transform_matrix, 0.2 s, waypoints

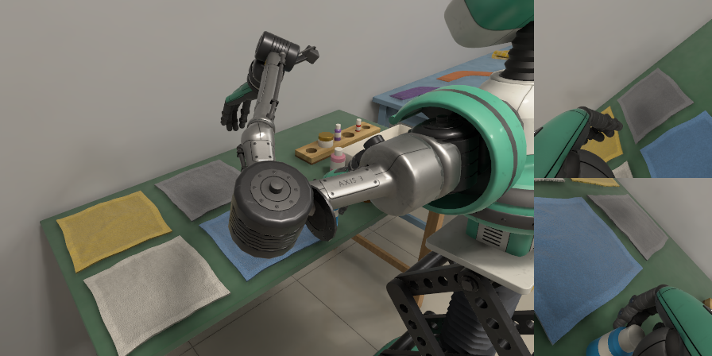R 363 87 63, 0 -1 -100, 97 25 0, 31, tips 15 22 124, 24 69 125, 6 68 125, -10 40 66, -21 39 59. L 427 289 331, 0 0 -100, -100 0 0, 96, tips 15 12 123, 21 -106 124, 4 -106 125, -13 -107 122, -28 -104 102. Base. Camera -214 737 694, 68 -51 -53, -62 -79 -4
right matrix: -0.252 0.968 0.001 0.363 0.968 0.252 -0.005 0.087 -0.005 -0.001 -1.000 0.063; gripper: 0.031; thumb: 0.015 0.022 0.124; index: 0.024 0.069 0.125; middle: 0.006 0.068 0.125; ring: -0.010 0.040 0.066; little: -0.021 0.039 0.059
left matrix: -0.001 -1.000 0.001 0.427 -1.000 0.001 0.004 0.289 -0.004 -0.001 -1.000 0.331; gripper: 0.096; thumb: 0.015 0.012 0.123; index: 0.021 -0.106 0.124; middle: 0.004 -0.106 0.125; ring: -0.013 -0.107 0.122; little: -0.028 -0.104 0.102
base: 0.000 0.000 0.000

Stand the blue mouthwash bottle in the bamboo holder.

right gripper: 0.024; thumb: 0.015 0.026 0.124; index: 0.024 0.065 0.125; middle: 0.006 0.063 0.125; ring: -0.010 0.041 0.066
left matrix: -0.001 -1.000 0.001 0.427 -1.000 0.001 0.005 0.289 -0.005 -0.001 -1.000 0.331
